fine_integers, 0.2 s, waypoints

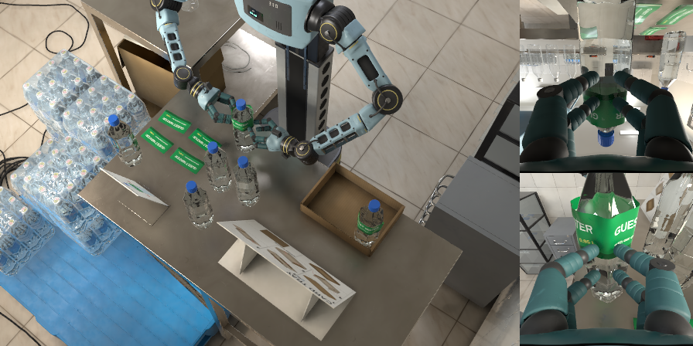R 365 17 149, 0 97 -25, 100 0 0, 16, tips 18 -16 131, 19 16 131, -19 16 131, -19 -16 131. L 365 119 148, -1 -97 -25, 100 -1 0, 16, tips 19 16 131, 19 -16 131, -19 -17 131, -19 16 131. Base. Camera 1164 836 1840, -35 -31 -88, -59 80 -5
36478,1669,14922,-13979,-13916,-10798,1601,1842,-1601,13107,1857,1620,13109,-1857,1603,13121,-1857,-1590,13071,36514,11881,14827,14001,13867,-10846,1616,1905,1611,13071,1857,-1625,13082,-1857,-1669,13093,-1857,1616,13063,0,0,0

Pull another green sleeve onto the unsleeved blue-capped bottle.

36482,1989,13771,-14039,-13942,-10776,101,1830,-1290,13051,1857,1338,13057,-1857,1601,13059,-1857,-1600,13066,36296,11661,13174,14084,13864,-10852,1564,1907,1617,13068,1857,-1597,13076,-1857,-1477,13052,-1857,1169,12962,-6,3,3
